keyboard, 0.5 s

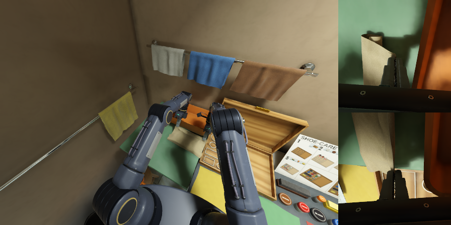R 239 670 417, -21 92 -34, 46 40 79, 2. L 64 668 529, -20 91 -36, 46 41 79, 2. Base. Head 15 45. Camera 737, 0 71 70, 100 0 0

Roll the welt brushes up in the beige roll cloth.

R> f1 w1 z13 L> d1 f1 w1 z13
